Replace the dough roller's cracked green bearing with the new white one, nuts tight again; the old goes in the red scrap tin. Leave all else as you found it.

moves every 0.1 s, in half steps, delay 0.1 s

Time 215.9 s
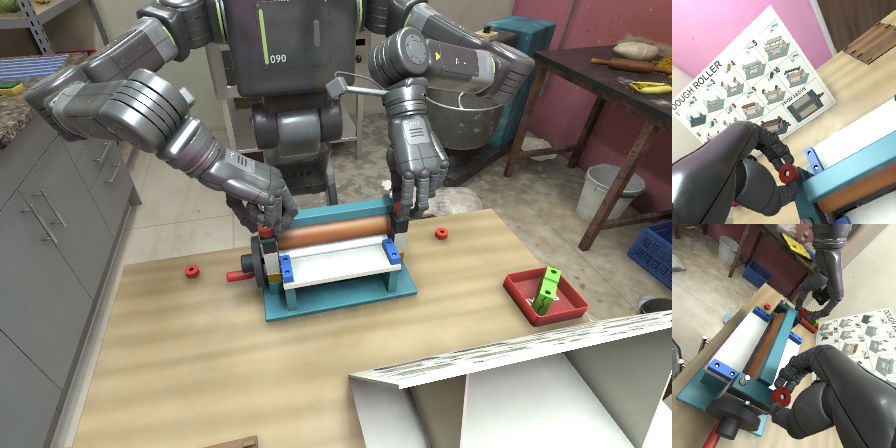C540 R466590362500600500599500511017t516533623i524564625m506566625r490540562l479540556e385558403 L520590374500600500479500598018t515469624i524436625m506437624r490460563l479461558e576562445

R500496503500594500500i499496499l501501498 L502498501500594500500t502482495i498511497m500507498r500500497
R500498503500592500500t501512497i499495499m499493498r500501497l500501498 L502498501499594502500t501483495i498512497l501500498e530486527
R499498502500592500500t502514496i499494498m499491497r500501497l500500498e497526508 L502498501499592502500r500499497l500500498
R499498502500594500500t502515495i499492498l500500498 L502498501502594501500l500500498
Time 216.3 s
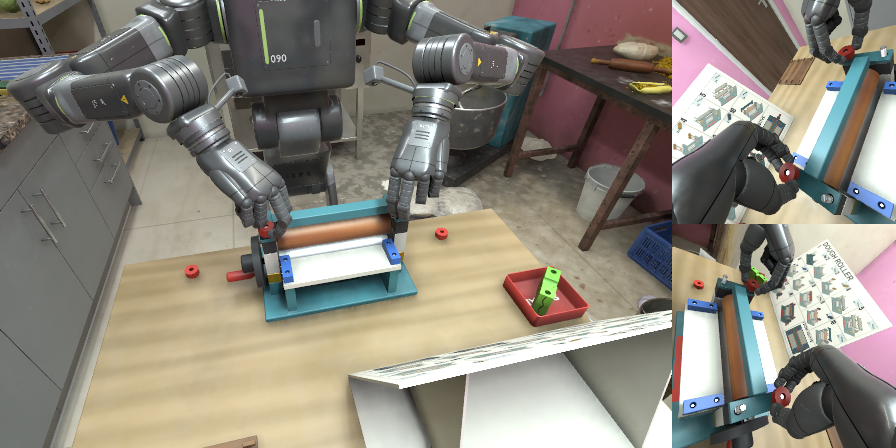C540 R466590363499600500584501446018t515533624i524565625m506567625r490541559l479541554e376557407 L521590374501600500545500589017t516468624i524435626m506437625r490460560l479461555e583560452

R499498502500598500500r500501498l500501498 L502498501502596501500t500487496i499509497m500505498r500499497l500499498
R497498500499598502500t502516494i499491497m500489496 L502500501500598500500t500490496i499508497m500504498l500499498
R497498500500590500500t501511496i499493498m500492497l500500499 L502498501499592502500t500493498i499506498m500503499
R497498500500554500500t500503499i499498499m500498499l500499500e536494485 L500498503499556502500t500498500i500502500m500501500r500500501l500501501
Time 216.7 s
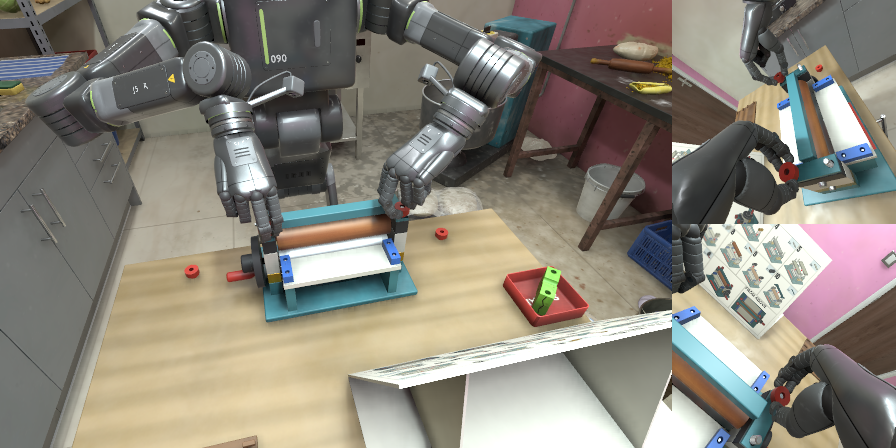C540 R467590363500600500529500404017t517534623i524565625m506566625r490542556l478542551e383561405 L521590374500600500592500539017t516468624i524434625m506436624r490459557l479460552e579560448

R496498502499508502500t499500500i500501500m499501500r500499501l500499501 L500498503500508500500t500501500i500500501m500500501l500501501
R495498504499456502500t499500500i500502500m500502500 L499498504501454498500t499501500i500499500m500499500
R496498502500416500500t499499500i500502500m500503500 L499500504501416498500t499502500i499499500m500499500
R496498502500402500500m500502500 L496498505500406500500t500503500i499498499m500498499
